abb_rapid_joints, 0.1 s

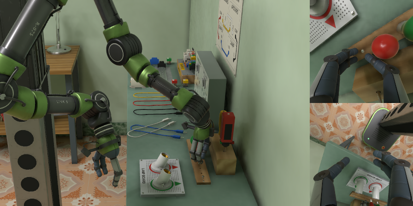R joints -42 -49 120 -40 -81 -72, 161 -244 115, 0 0 -100, -57 82 0, 56, tips 0 -37 145, 12 36 146, -12 36 147. L joints -38 21 49 -39 -74 -78, 495 -26 42, -3 -3 -100, 62 78 -4, 16, tips 0 17 145, 12 -16 147, -12 -16 147. Torso joints 816. Base. Camera 227 -1395 906, 6 91 -42, 100 -6 1
T_ROB_R: MoveAbsJ [-42.2,-49.0,120.4,-40.3,-80.6,-72.4], vmax, fine, tool0;
T_ROB_R: g_MoveTo 55.7;
T_ROB_R: Set_thumb [0.0,-37.0,145.5];
T_ROB_R: Set_index [11.5,35.5,146.4];
T_ROB_R: Set_middle [-11.5,36.1,146.5];
T_ROB_L: MoveAbsJ [-37.9,21.0,48.9,-39.3,-74.0,-77.7], vmax, fine, tool0;
T_ROB_L: g_MoveTo 15.7;
T_ROB_L: Set_thumb [0.0,16.9,145.4];
T_ROB_L: Set_index [11.5,-16.0,146.5];
T_ROB_L: Set_middle [-11.5,-15.8,146.6];
Set_torso [816.3];
Set_base [0.0,0.0,0.0];

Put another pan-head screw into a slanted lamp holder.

T_ROB_R: MoveAbsJ [-42.1,-49.0,120.4,-40.3,-80.5,-72.5], vmax, fine, tool0;
T_ROB_R: g_MoveTo 56.3;
T_ROB_R: Set_thumb [0.0,-37.4,145.4];
T_ROB_R: Set_index [11.5,35.5,146.1];
T_ROB_R: Set_middle [-11.5,36.4,146.7];
T_ROB_L: MoveAbsJ [-37.8,21.7,46.7,-39.6,-72.8,-76.8], vmax, fine, tool0;
T_ROB_L: g_MoveTo 15.9;
T_ROB_L: Set_thumb [0.0,16.8,145.2];
T_ROB_L: Set_index [11.5,-16.3,146.7];
T_ROB_L: Set_middle [-11.5,-16.1,146.7];
